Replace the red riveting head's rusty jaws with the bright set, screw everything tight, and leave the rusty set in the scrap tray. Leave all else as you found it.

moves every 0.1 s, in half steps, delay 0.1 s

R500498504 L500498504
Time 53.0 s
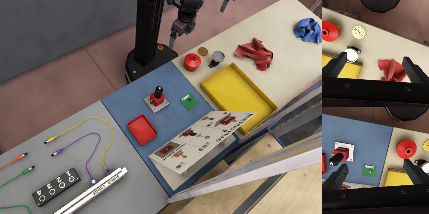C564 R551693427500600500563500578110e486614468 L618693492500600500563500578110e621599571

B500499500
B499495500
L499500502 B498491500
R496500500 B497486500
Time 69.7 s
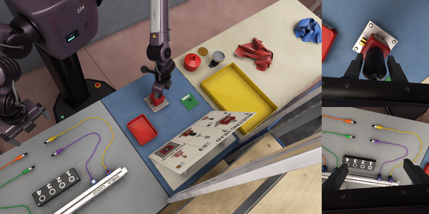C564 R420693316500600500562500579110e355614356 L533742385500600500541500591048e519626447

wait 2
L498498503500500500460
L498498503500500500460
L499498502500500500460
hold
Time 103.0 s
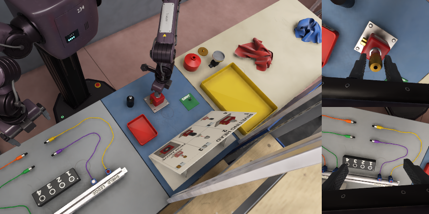C564 R420694316500600500562500579110e355614356 L533740385500600501551499586035e535652456

L501498503499610502500e490472494
L501498503499616502500
L500498504500616500500
L498500503500616500500
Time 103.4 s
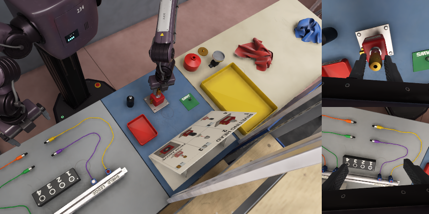C564 R420693316500600500562500579110e355614356 L533739385500600500598500519035e533644455

L499500502500618500500
L499498502498618499500
L498498503500616500500e484474491
L500498504500616500500
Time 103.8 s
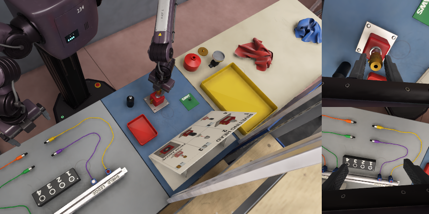C564 R420694316500600500562500579110e355614356 L533739385500600500576500435035e531640454

L501498503500616500500e492490493
L501500503500616500500
L499500502499616502500e501502498
L499498502499616502500e504508500
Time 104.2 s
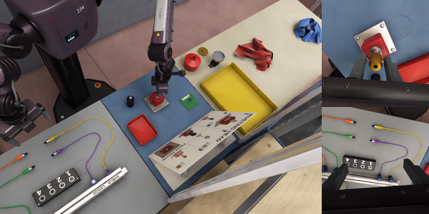C564 R420693316500600500562500579110e355614356 L533740385500600501497501400035e528636453

L500500504500616500500e501504498
L498498503498618499500e499502497
L499498502500618500500e499500497
L501498503500616500500e499502495
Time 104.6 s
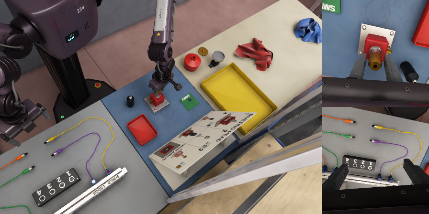C564 R420694316500600500562500579110e355614356 L533739385500600500420500440035e528636453

L501500503500616500500e502506497
L498500503499616502500
L498498503499618502500e499498497
L501498503500618500500e503506499
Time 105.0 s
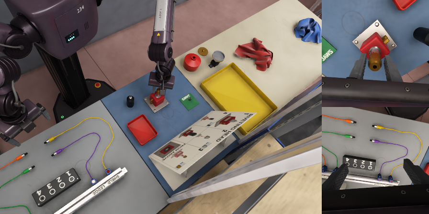C564 R420693316500600500562500579110e355614356 L533740385500600500403500525035e528636453

L501500503500616500500e499502495
L499498502500616500500e499502495
L498498503500616500500
L500500504500616500500
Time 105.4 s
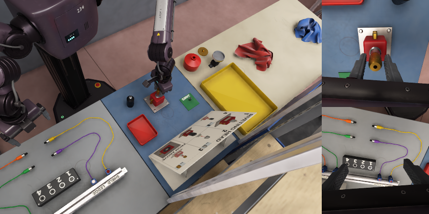C564 R420694316500600500562500579110e355614356 L533739385500600500459500591035e528636453

L501498503500608500500
L499498502500588500500e473470482
L499500502500564500500e449448468
L500498504500534500500e455458474
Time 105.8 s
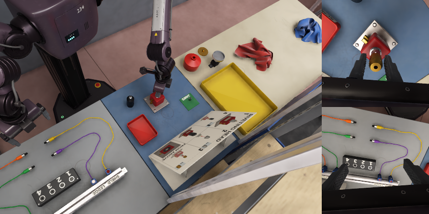C564 R420693316500600500562500579110e355614356 L533740385500600500532500595035e524630451

hold
hold
hold
hold
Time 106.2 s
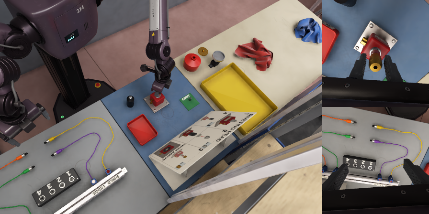C564 R420693316500600500562500579110e355614356 L533739385500600500541499591035e518625448

L499498502500500500465
hold
hold
hold
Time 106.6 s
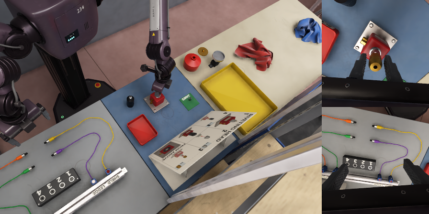C564 R420694316500600500562500579110e355614356 L533739385500600501541499591031e518625448

hold
hold
hold
L501500503500482500500
L501500503500452500500
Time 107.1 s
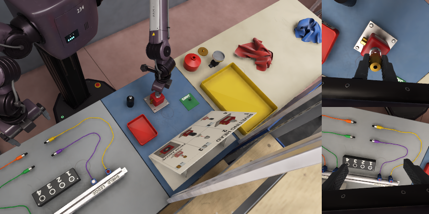C564 R420693316500600500562500579110e355614356 L533739385500600500541499591023e518625448

L499500502500422500500e528528512
L499500502498398499500e549554524
L501500503498386499500e554568527
L500500504500384500500
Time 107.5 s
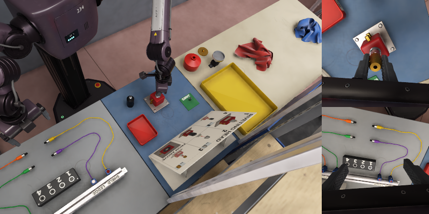C564 R420694316500600500562500579110e355614356 L533739385500600500487500599023e525631451

L500500504500384500500
L500500504500384500500
L500500504500382500500
L499500506500384500500e509522501
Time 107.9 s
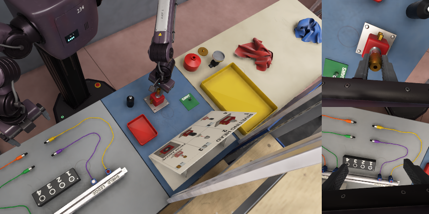C564 R420694316500600500562500579110e355614356 L533739385500600500414500551023e531641454

L499500506500384500500
L499500506500382500500
L497500505500382500500e505518499
L497500505500384500500e499502495
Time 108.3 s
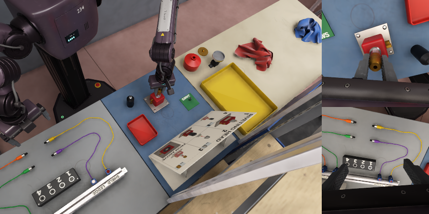C564 R420694316500600500562500579110e355614356 L533739385500600500406500465023e533646456

L497500505500384500500e499502495
L497500505500384500500e499500495
L495500504500384500500e499500495
L495500504500384500500e499500495
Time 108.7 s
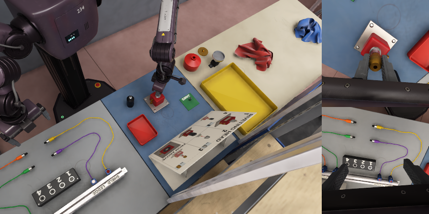C564 R420693316500600500562500579110e355614356 L533739385500600500470500405023e534646456

L495500504500384500500e500504493
L495500504500384500500e496498491
L496500502500384500500
L496500502500384500500e498502492
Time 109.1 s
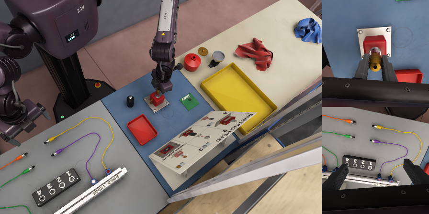C564 R420694316500600500562500579110e355614356 L533739385500600500556500417023e533646456

L496500502500384500500e498500492
L496500502500384500500e497498494
L497500501500384500500e500506496
L497500501500384500500e499502495
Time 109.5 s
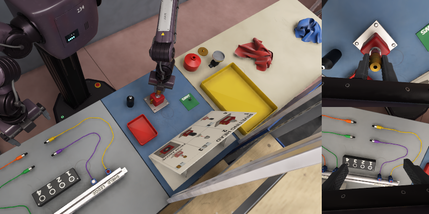C564 R420693316500600500562500579110e355614356 L533739385500600500600500492023e533646456

L499500502500384500500e499502495
L499500502500382500500
L499496502500398500500
L499492502500422500500
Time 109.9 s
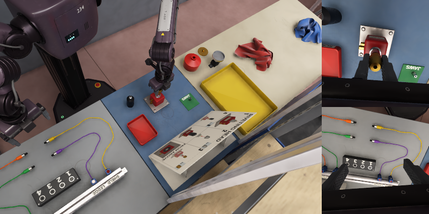C564 R420693316500600500562500579110e355614356 L533739385500600500569500573023e534648456

L499488502500444500500e511540502
L501492503500472500500e511542502
L501498505500492500500e503516499
hold
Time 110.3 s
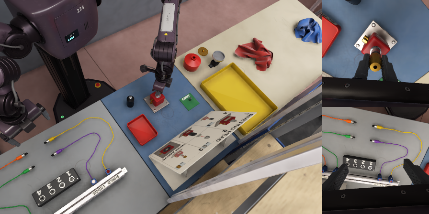C564 R420693316500600500562500579110e355614356 L533738385500600501532500595023e536655457

hold
L499476502500504500500e495478497
L497456505500508500500e492458502
L490450522500514500500e491448516
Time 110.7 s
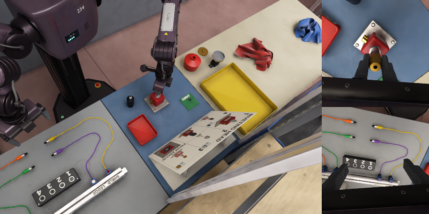C564 R420693316500600500562500579110e355614356 L533736385500600500532500595023e536653457

L480460542500520500500e493448535
L465486568500524500500e502470557
L456518588500526500500e511498569
L461558579499528502500e514524555
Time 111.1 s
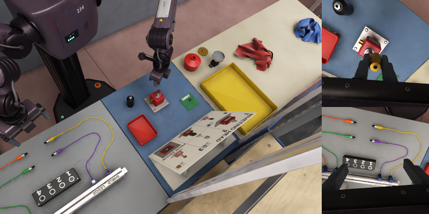C564 R420694316500600501562500579110e355614356 L528728393501600500546499589023e535643465

L470588559501528503500
L484602532502528501500
L494600510500526500500
L498578503500524500500
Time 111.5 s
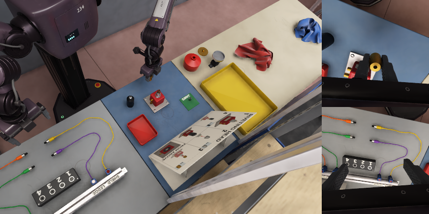C564 R420693317500600500562500579110e355614356 L522746406500600500564500577023e538651473

L500550504498520499500e502520485
L498522503498512499500e501504494
L498504503
hold
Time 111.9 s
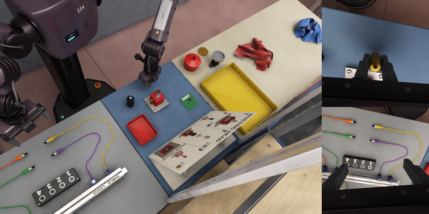C564 R420693316500600500562500579110e355614356 L522758406500600500574500567023e539656470

hold
hold
hold
L499514502
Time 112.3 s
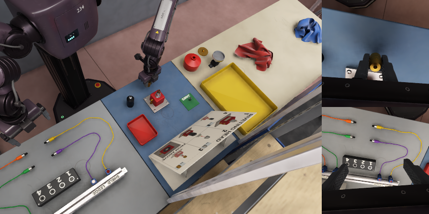C564 R420694316500600500562500579110e355614356 L522758407500600500574500567023e539656470

L499526502
L501528503
L501520503
L499510502
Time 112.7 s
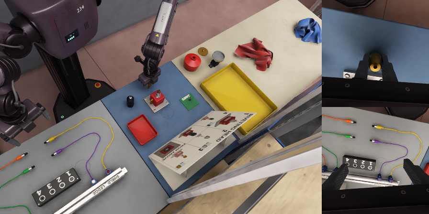C564 R420693316500600500562500579110e355614356 L522763407500600500574500567023e539659469

hold
hold
hold
L499502502500500500512
hold
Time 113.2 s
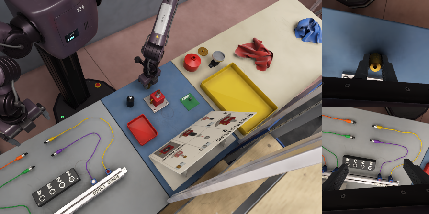C564 R420693316500600500562500579110e355614356 L522764407500600500574500567023e539659469

hold
hold
hold
hold
L498496503
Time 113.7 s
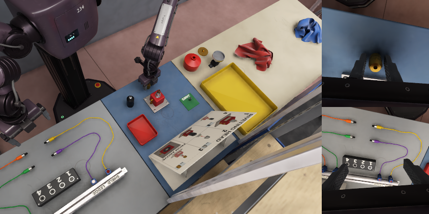C564 R420694316500600500562500579110e355614356 L522765406500600500574500567035e539660469

L498480503500498500500
L499460502500496500500
L499436502500496500500e496466511
L499416502500496500500e493452517
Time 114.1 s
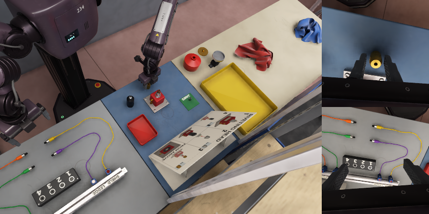C564 R420693316500600500562500579110e355614356 L522760406500600500573500568035e539658470

L503400499500494500500
L504398493500494500500
L514414471500496500500e481442484
L527434449502496501500e478446457
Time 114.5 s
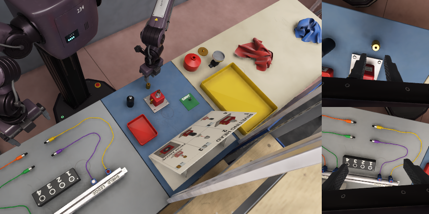C564 R420693316500600500562500579110e355614356 L522740406500600500571500571035e537647474

L538460430502494501500e481470438
L540488424500494500500
L533512438498496499500
L522528462498496499500
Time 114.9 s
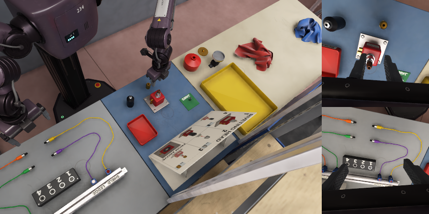C564 R420694316500600500562500579110e355614356 L530730391500600501568500574035e533640462

L509536484500496500500
L502534497500496500500
L501520503
hold
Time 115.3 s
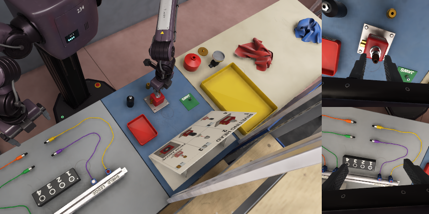C564 R420693316500600500562500579110e355614356 L533737385500600501565500576035e533644455

hold
hold
L499498502498500499465
hold
hold
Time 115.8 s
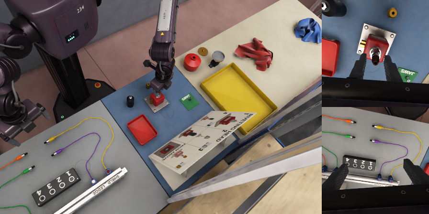C564 R420694316500600500562500579110e355614356 L533738385500600500565500576035e533645456

hold
hold
hold
hold
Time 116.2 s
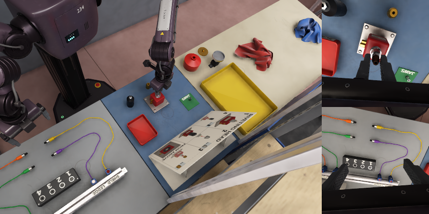C564 R420693316500600500562500579110e355614356 L533738385500600500565500576014e533645456

hold
L501488503
L499470502
L492460491
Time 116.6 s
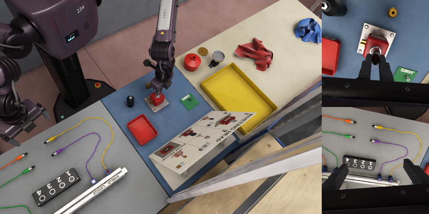C564 R420694316500600500562500579110e355614356 L533736385500600500565500576014e533645456

L480464470
L468474444e471488439
L452488419e459496416
L447500404e451510405
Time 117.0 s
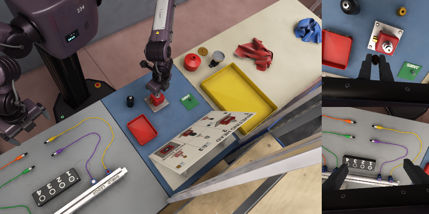C564 R420693316500600500562500579110e355614356 L528730376500600500565500576014e529641450

L443508402e443520402
L447524412e439530407
L455552426e442546417
L468576444e454558436
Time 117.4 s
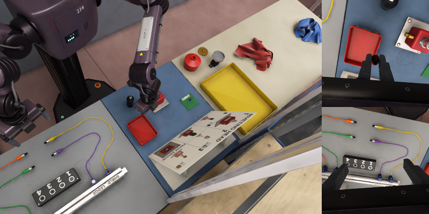C564 R420694316500600500562500579110e355614356 L516734354500600501565499576014e517645429

L483590469e469564454
L494584490e486554476
L500562500e495542488
L501536505e495530493
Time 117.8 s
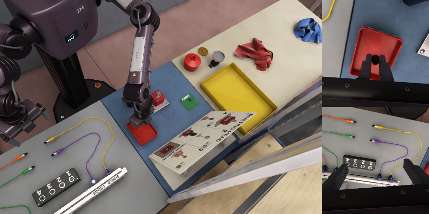C564 R420693316500600500562500579110e355614356 L512752347500600500565500576014e510657419

Le498516496
hold
hold
hold
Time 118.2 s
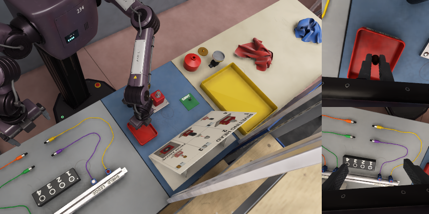C564 R420693316500600500562500579110e355614356 L513755347500600500565500576014e511660418

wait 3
L500498504
hold
hold
L500518504
L500536504
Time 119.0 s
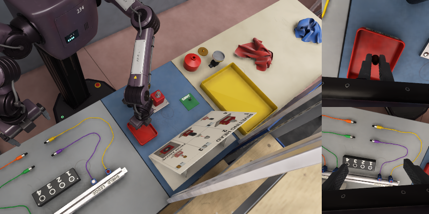C564 R420693316500600500562500579110e355614356 L513755347500600500565500576014e511660419

L498536503e491536492
L501526503e494532494
L500514504e495520497
hold
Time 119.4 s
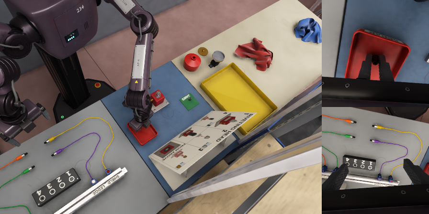C564 R420693316500600500562500579110e355614356 L513763347500600500565500576014e510666418

hold
hold
L501498503500500500521
hold
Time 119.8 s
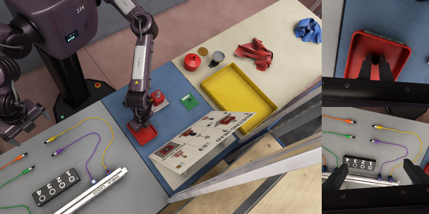C564 R420693316500600500562500579110e355614356 L513763348500600500565500576014e510667418

hold
hold
hold
hold
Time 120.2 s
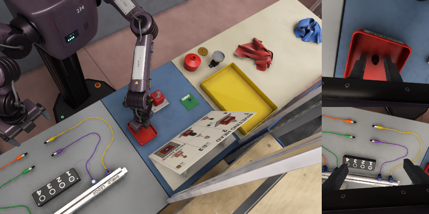C564 R420693316500600500562500579110e355614356 L513763347500600500565500576035e510667418

L500496504
L500480504
L501458505
L510440510
L521436519
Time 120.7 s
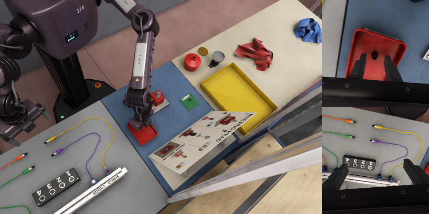C564 R420694316500600500562500579110e355614356 L513757348500600500565500576035e511665418

L551456536
L576480553e538480538
L591494562
L595496564
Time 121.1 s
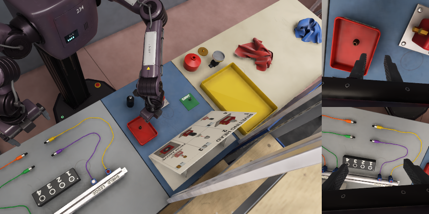C564 R420694316500600500562500579110e355614356 L526749356500600500565500576035e518658426

L596498565
L595498564
L595498564e522496534
L595498564e516494528
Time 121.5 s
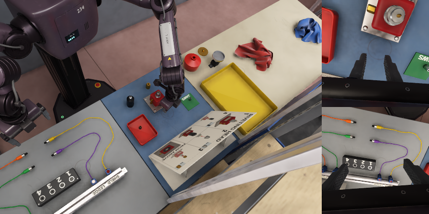C564 R420693316500600500562500579110e355614356 L548749370500600500565500576035e528657438

L596500562
L596502562
L588510560
L577520554
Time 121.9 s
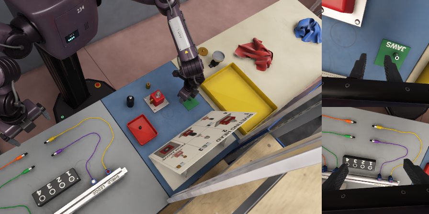C564 R420693316500600500562500579110e355614356 L569750383500600500565500576035e531657445

L552526537
L526526520
L508518509
hold
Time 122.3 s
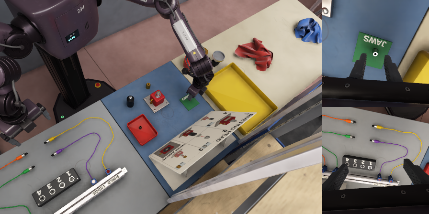C564 R420693316500600500562500579110e355614356 L579755390500600500565500576035e532662445

hold
hold
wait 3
L496500502
hold
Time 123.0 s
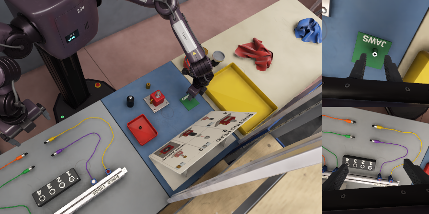C564 R420693316500600500562500579110e355614356 L579756390500600500565500576035e532662445

hold
hold
L497514505
L494530506
